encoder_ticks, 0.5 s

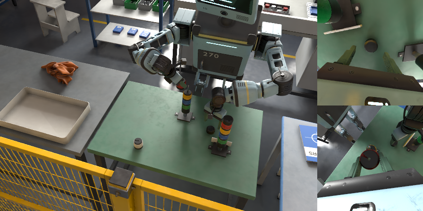R joints 104 37 -61 92 120 -107 106, 445 -152 1090, -43 39 -81, 67 75 0, 47. L joints 113 19 -105 95 -91 75 53, 479 51 877, 0 1 -100, -40 -92 -1, 78. Torso joints 437. Base. Camera 1543 66 2063, -67 -21 -72, -30 95 1
3228,2473,1358,3092,3414,827,3256,47,3338,2260,852,3127,1008,2906,2648,78,437,0,0,2048

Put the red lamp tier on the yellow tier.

3239,2500,1311,3208,3433,938,3357,35,3340,2260,853,3128,1008,2906,2648,78,436,0,0,2048
